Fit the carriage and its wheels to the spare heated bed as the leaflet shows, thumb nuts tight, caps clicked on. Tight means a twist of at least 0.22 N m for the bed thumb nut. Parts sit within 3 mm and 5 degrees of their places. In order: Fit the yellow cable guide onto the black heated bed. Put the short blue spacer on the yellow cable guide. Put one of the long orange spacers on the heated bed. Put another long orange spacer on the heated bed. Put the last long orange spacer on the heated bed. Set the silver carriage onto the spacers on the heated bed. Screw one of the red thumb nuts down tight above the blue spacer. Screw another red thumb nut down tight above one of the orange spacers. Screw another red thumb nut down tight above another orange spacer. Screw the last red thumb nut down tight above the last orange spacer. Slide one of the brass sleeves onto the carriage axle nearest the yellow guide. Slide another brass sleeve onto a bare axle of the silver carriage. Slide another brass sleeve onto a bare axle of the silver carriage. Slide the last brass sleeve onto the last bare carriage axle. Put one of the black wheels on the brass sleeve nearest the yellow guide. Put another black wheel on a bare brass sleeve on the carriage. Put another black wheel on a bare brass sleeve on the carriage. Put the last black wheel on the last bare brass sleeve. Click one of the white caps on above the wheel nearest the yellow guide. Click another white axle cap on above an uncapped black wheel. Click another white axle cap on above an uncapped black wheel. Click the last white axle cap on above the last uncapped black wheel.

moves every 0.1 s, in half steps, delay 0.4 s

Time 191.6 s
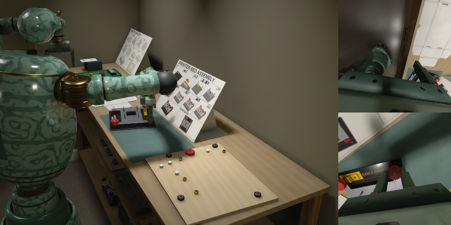C525 R476682605500600500494500400035e494611537 L357631664500600501594499533110e288579644

R499500498501614502500
R499500498501614502500
R499500498498612501500
R499500498498612501500
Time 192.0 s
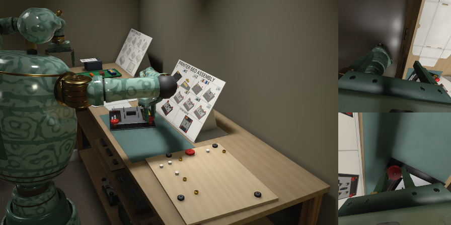C525 R476682606500600500421500439035e494614537 L357631664500600501594499534110e288579644

R499500498501614502500
R499500498501614502500
R499500498501614502500
R499498498500614503500
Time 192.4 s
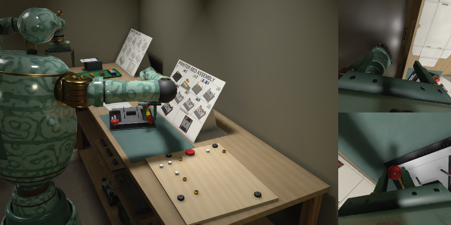C525 R476682606501600500402501519035e494618536 L357631664500600501594499534110e288579644

R497498500501614502500
R497498500501612502500
R497498500501612502500
R497498500501614502500
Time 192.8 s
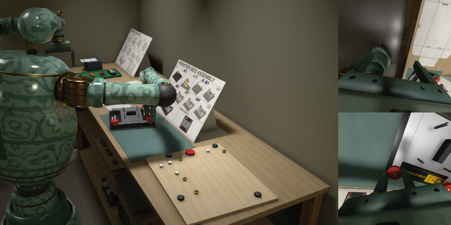C525 R476682605501600500450501587035e493623535 L357631664500600501594499533110e288579644

R497498500501614502500
R497498500501614502500
R498498501501614502500
R498498501501614502500
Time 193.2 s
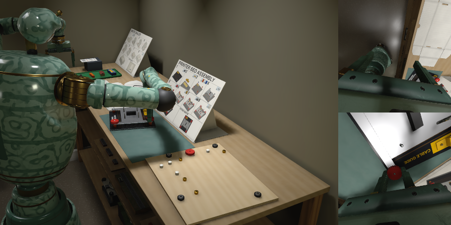C525 R476682605500600499532500595035e493628535 L357631664500600501594499533110e288579644

R498498501501612502500
R498498501501604502500
R498498501501566502500
hold
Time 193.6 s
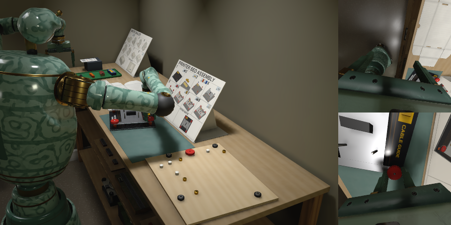C525 R476682605500600499593500537035e491633535 L357631664500600501594499533110e288579644

hold
hold
R500498500501500502514
hold
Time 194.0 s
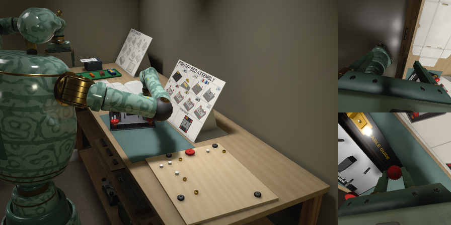C525 R476682605500600499597500478035e490636535 L357631664500600501594499533110e288579644

hold
hold
R500500500502474499500
R500500500502430499500
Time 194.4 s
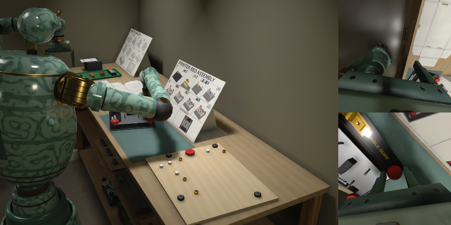C525 R476682605500600500597500477049e490636535 L357631664500600501594499534110e288579644

R499498498500398500500
R499498498499388498500
R499498498500388500500
R499498498500388500500
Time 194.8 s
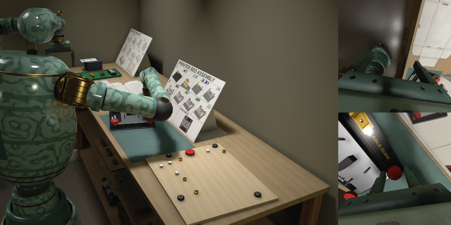C525 R476682606500600500600500501049e491635535 L357631664500600501594499534110e288579644

R500500500502388499500
R500500500502386499500
R499498498500388500500
R499498498500388500500
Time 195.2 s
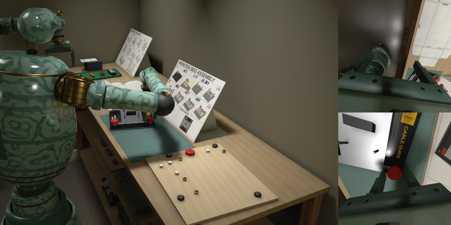C525 R476682605500600500566500575049e492629535 L357631664500600501594499533110e288579644

R499498498500388500500
R500498500500388500500
R500498500502388499500
R499500498502386499500
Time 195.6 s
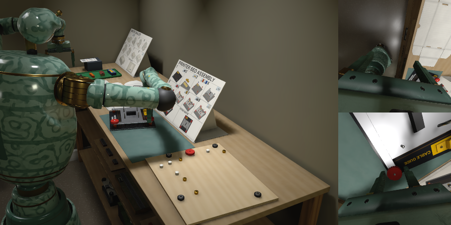C525 R476682605500600500487500599049e493624535 L357631664500600501594499533110e288579644

R500500497500386500500
R499498498500388500500
R500498500500388500500
R499498498500388500500
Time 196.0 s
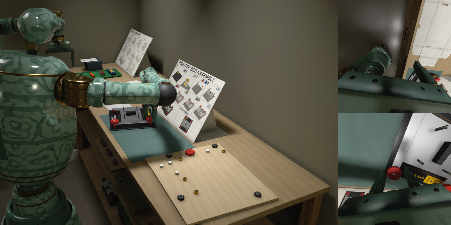C525 R476682605500600500417500556049e494619536 L357631664500600501594499533110e288579644

R499498498500388500500
R500498500500388500500
R500500500500386500500
R500500500500386500500
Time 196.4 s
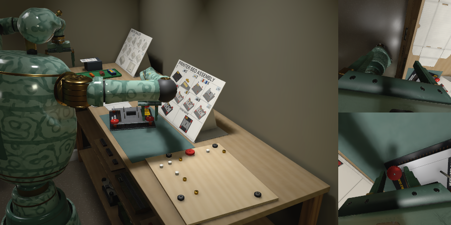C525 R476682605500600500403500475049e494615536 L357631664500600501594499533110e288579644

R499498498500388500500
R499498498500388500500
R499498498500388500500
R502500499500388500500
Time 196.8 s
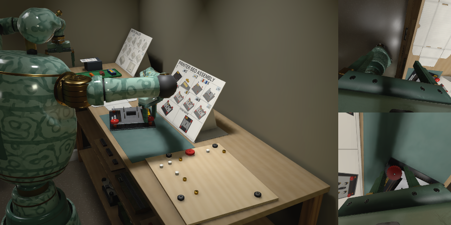C525 R476682605500600500455500411049e494611537 L357631664500600501594499533110e288579644

R500498500501412502460
R500498500500458500460
R499498498500490500464
hold
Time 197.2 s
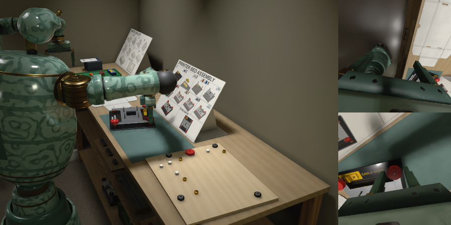C525 R476682605500600500537500407049e494608538 L357631664500600501594499533110e288579644

R499498498500526500500
R499498498500570500500
R499498498500602500500
R499498498500612500500
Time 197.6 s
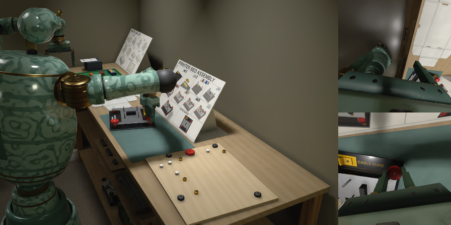C525 R476682605500600500554500416035e494607538 L357631664500600501594499533110e288579644

R499498498500612500500
R499498498500614500500
R499498498500614500500
R499498498500612500500
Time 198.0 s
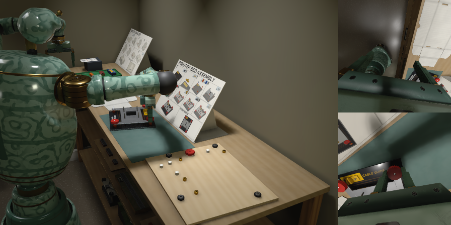C525 R476682605500600500491500400035e494610537 L357631664500600501594499533110e288579644

R499498498500612500500
R499498498501612502500
R499498498501612502500
R499498498500614500500
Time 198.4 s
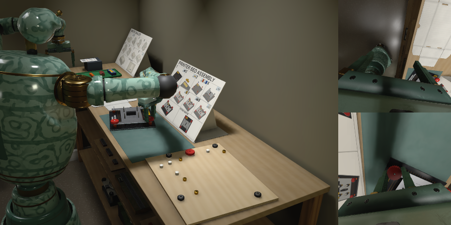C525 R476682606500600500419500441035e494614537 L357631664500600501594499534110e288579644

R499498498498614501500
R499498498500612503500
R499498498501612502500
R499498498500612500500
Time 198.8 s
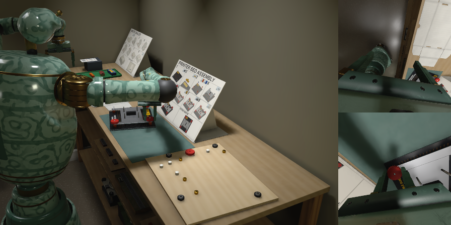C525 R476682606500600500402500521035e494618536 L357631664500600501594499534110e288579644

R499498498501614502500
R499498498501614502500
R497498500501612502500
R497498500501612502500
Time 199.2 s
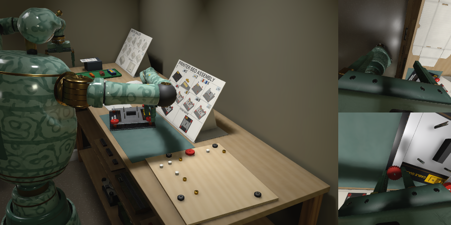C525 R476682605500600500451500587035e494622535 L357631664500600501594499533110e288579644

R497498500501612502500
R498498501501614502500
R498498501501612502500
R498498501501612502500
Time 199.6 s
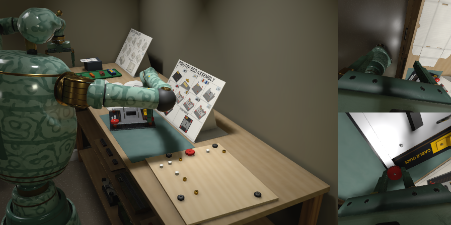C525 R476682605500600500533500594035e493627535 L357631664500600501594499533110e288579644

R498498501501612502500
R498498501501612502500
R498498501501588502500
R500498500501544502500
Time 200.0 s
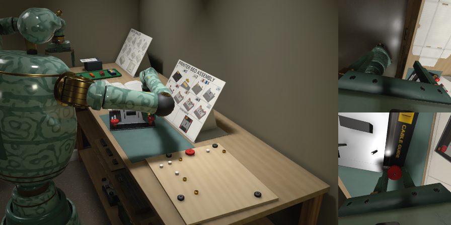C525 R476682605500600500593500538035e491632535 L357631664500600501594499533110e288579644

hold
hold
R498498501501500502514
hold
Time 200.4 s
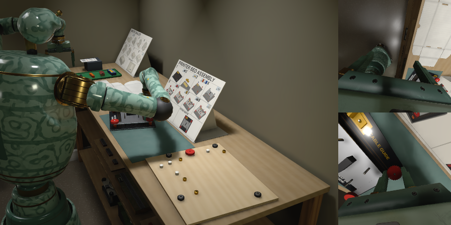C525 R476682605500600500598500478035e490636535 L357631664500600501594499533110e288579644

hold
hold
R500498497500492500500
R500498497500452500500
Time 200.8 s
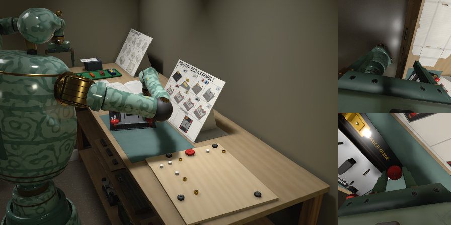C525 R476682605500600500597500477049e490636535 L357631664500600501594499533110e288579644

R500498500500410500500
R500500500500390500500
R500498500502388499500
R499498498502386499500
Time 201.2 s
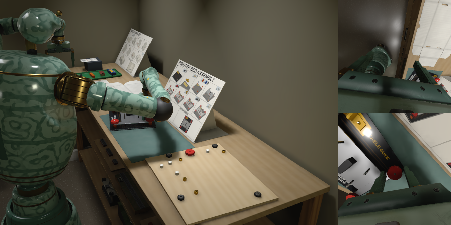C525 R476682605500600500600500492049e490635535 L357631664500600501594499533110e288579644

R499498498500386500500
R499500498500388500500
R499500498500388500500
R499498498500386500500
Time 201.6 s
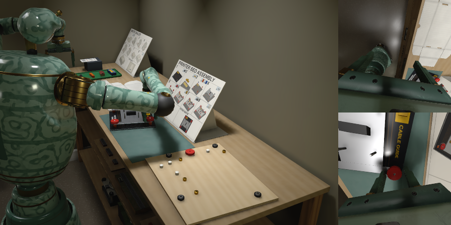C525 R476682605500600500573500569049e492629535 L357631664500600501594499533110e288579644

R500498500502386499500
R500498500502388499500
R499498498500388500500
R499498498500388500500
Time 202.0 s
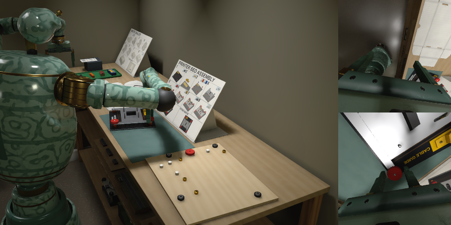C525 R476682605500600500496500600049e493624535 L357631664500600501594499533110e288579644

R500498500502388499500
R500498500502388499500
R500500497500386500500
R499500498500386500500
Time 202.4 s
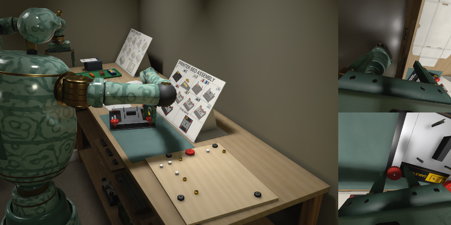C525 R476682605500600500423500563049e494620536 L357631664500600501594499533110e288579644

R500498500500388500500
R500498500500388500500
R499498498500386500500
R499498498500386500500
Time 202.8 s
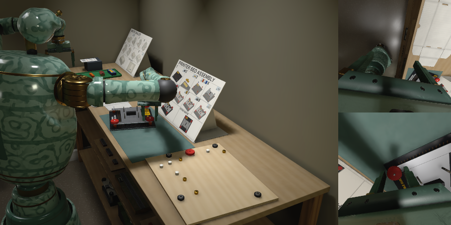C525 R476682605500600500401500484049e494616536 L357631664500600501594499533110e288579644

R499498498500388500500
R500500500500388500500
R500500500500386500500
R500498500500386500500
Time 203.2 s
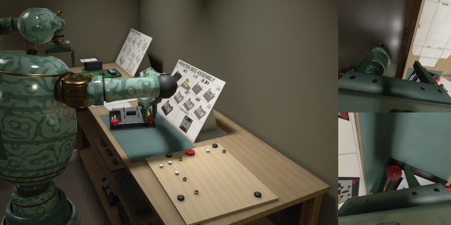C525 R476682605500600500447500415049e494612537 L357631664500600501594499533110e288579644

R499498498500396500460
R500500497500436500460
R500498500500476500460
R500498500500496500490
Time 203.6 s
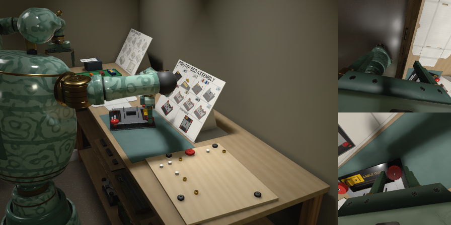C525 R476682606500600500529500404049e494608538 L357631664500600501594499533110e288579644

R500498500500508500490
R500498500500546500490
R500498500500588500500
R500498500500608500500
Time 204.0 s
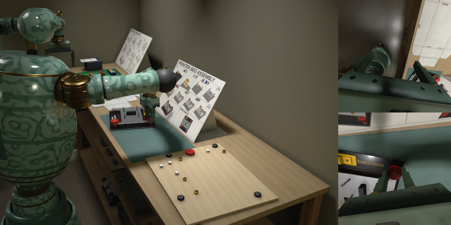C525 R476682605500600500556500417035e494607538 L357631664500600501594499533110e288579644

R500498500500610500500
R500498500500610500500
R500498497500612500500
R500498497500612500500
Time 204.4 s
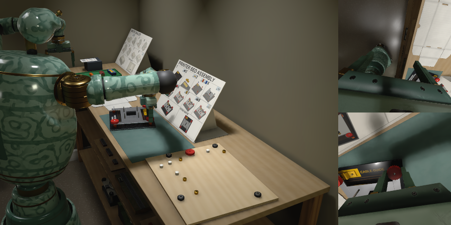C525 R476682605500600500504500400035e494609538 L357631664500600501594499533110e288579644

R500498497500610500500
R499498498500610500500
R499498498501612502500
R499498498501612502500
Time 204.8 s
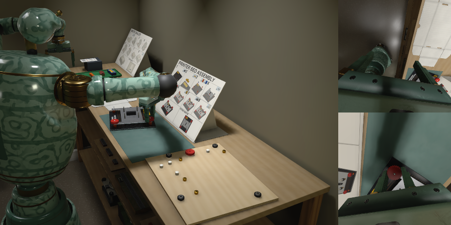C525 R476682606500600500429500429035e494613537 L357631664500600501594499534110e288579644

R499498498498610501500
R499498498498610501500
R497498497501610502500
R497498497501610502500
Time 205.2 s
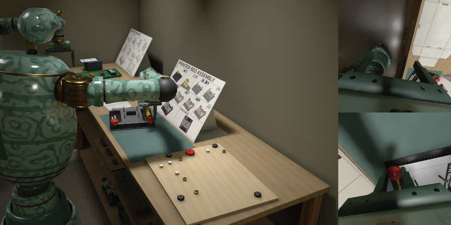C525 R476682606500600500400500505035e494617536 L357631664500600501594499533110e288579644

R497498497501612502500
R497498500501612502500
R497498500501610502500
R497498500501610502500
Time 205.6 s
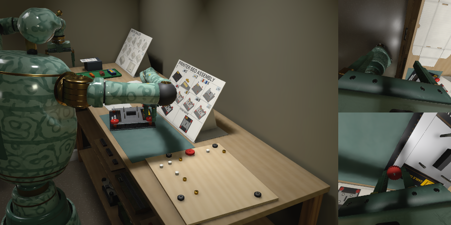C525 R476682605501600500436500577035e494621535 L357631664500600501594500533110e288579644

R497498500501610502500
R497498500501598502500
R497498500501586502500
R498498501501578502500
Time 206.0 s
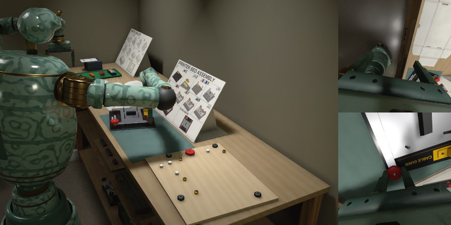C525 R476682605501600500514500599035e493625535 L357631664500600501594499533110e288579644

R498498501501568502500
R498498501500542500500
R498498501500518500500
R500498500
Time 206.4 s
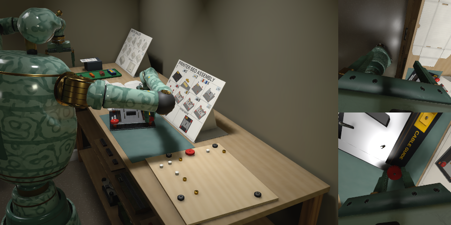C525 R476682605500600500571500570035e492629535 L357631664500600501594499533110e288579644

hold
R500498500500502500513
hold
hold
